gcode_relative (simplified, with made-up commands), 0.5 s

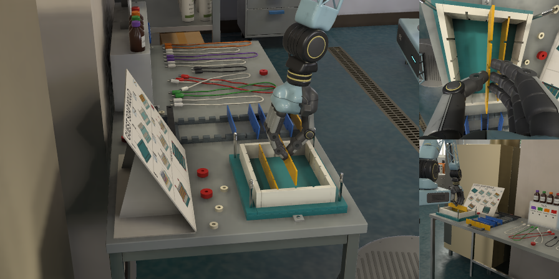R 518 371 994, 13 6 -99, 97 19 14, 0, tips 0 -12 175, 30 9 178, 0 9 177, -30 9 178. Base. Camera 571 1829 1736, 9 -89 -44, -100 -9 -2

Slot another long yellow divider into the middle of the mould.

G91 G1 X-0.8 Y-0.9 Z-5.3 A0.0 B0.0 C1.0 S0.0
